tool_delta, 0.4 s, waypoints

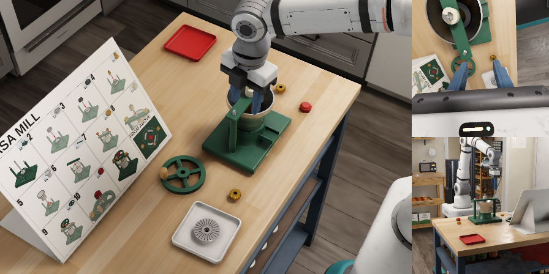R 82 889 838, -1 100 -1, 76 0 -65, 44. Base. Camera 1116, 0 77 64, 100 0 0

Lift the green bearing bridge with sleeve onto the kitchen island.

R570460488500501490500 B500500500
